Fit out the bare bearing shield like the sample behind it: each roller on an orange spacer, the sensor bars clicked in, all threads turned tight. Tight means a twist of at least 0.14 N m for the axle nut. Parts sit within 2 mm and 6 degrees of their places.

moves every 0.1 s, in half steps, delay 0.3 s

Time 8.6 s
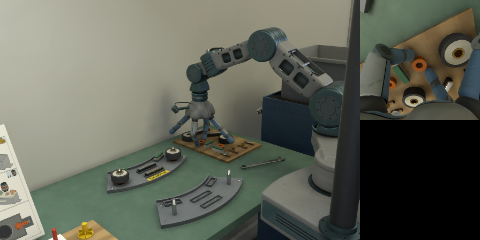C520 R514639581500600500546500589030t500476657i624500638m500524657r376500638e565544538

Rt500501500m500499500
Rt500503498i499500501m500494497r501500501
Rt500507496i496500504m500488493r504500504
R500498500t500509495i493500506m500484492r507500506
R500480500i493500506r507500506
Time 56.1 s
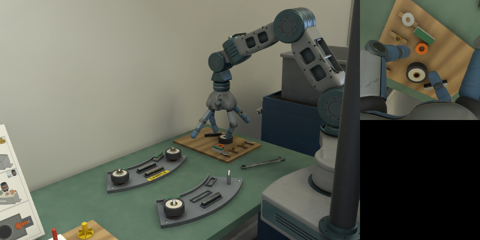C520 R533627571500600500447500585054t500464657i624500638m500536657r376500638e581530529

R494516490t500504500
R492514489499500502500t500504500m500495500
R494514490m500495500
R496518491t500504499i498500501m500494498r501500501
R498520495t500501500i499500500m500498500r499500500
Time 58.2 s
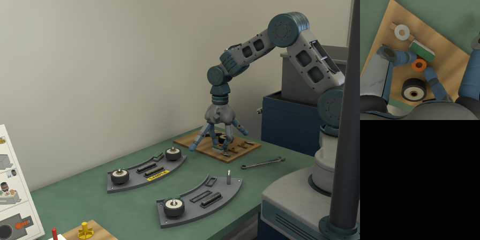C520 R531638568500600500447500585024t500479658i624500638m500522658r376500638e578533530

R500498500t500510495i493500506m500485492r507500506
R500480500t500509496i493500506m500486493r507500505
R500456500i493500505r507500505
R501426494505502503500i493500505r507500505
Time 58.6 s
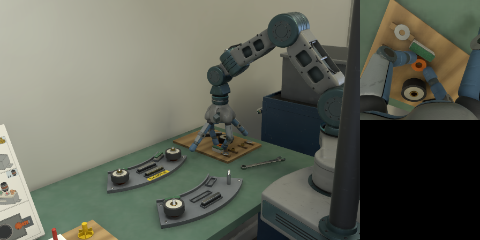C520 R531638568500600500447500585022t500480657i620500642m500520657r380500642e578533530

R501408485512506507500i493500505r507500505
R503418470526508519500i493500505r507500505
R503438456538512527500i493500505r507500505
R503450440531516526500r507500504
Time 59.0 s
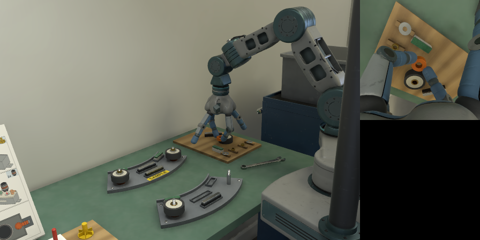C520 R531624567497600504448495586022t500480657i612500648m500520657r389500648e584526524

R502456426516520520500i498500501r506500503
R499464406500526516500i502500499
R500470388489530512500i502500499r504500502
R500480379484534512500i500500499r505500502
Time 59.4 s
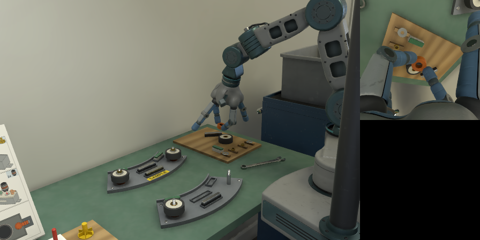C520 R531613555481595526462469587022t500480657i605500653m500520657r397500653e600518508

R500494375483534511500i501500499e533496477
R500508375481534510500
R501520377479534509500i496500502
R497534393476530498500
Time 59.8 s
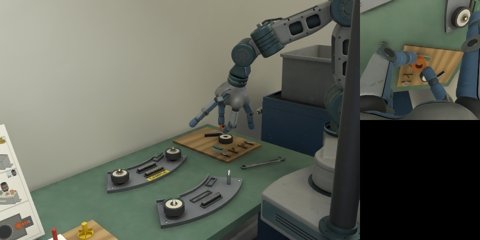C520 R531608531478595523487474596022t500480657i606500652m500520657r402500655e609516502

R497544409472524485500
R496548436473518474500i495500502
R496548461477512471500
R497542480483506477500i496500502
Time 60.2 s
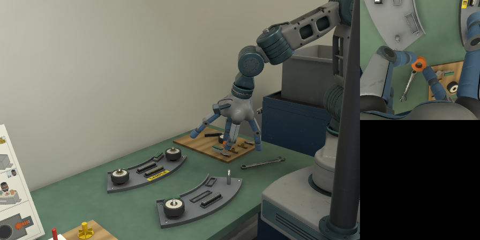C520 R531614508482598513509489599022t500480657i603500653m500520657r403500656e606516500

R499534490490502485500
R500520496494500494500
R498508499496500498500
hold
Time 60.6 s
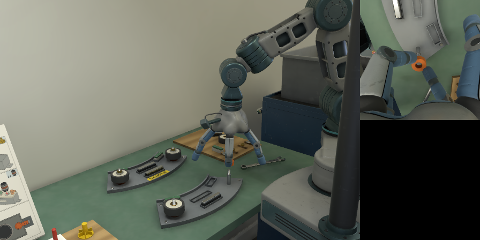C520 R531623502499600501514499599022t500480657i599500655m500520657r403500656e592519502

hold
hold
hold
R499502502
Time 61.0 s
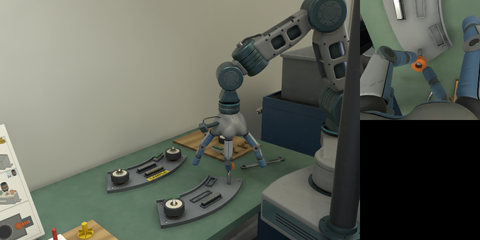C520 R531624502500600500514500599022t500480657i598500656m500520657r403500656e591519502

R496506503
R496510503
R500510500
R503510499
R500510500
R500512500
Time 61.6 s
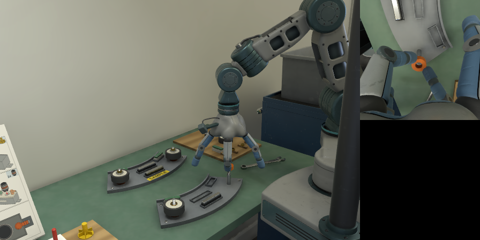C520 R530626502500600500514500599022t500480657i598500656m500520657r403500656e590520502

R500512500
R500510500
R500510500
R500510500
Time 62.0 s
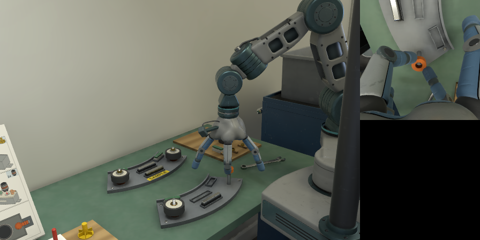C520 R531628502500600500514500599022t500480657i598500656m500520657r403500656e588520502

R500510500
R500510500
R500512500
R500512500
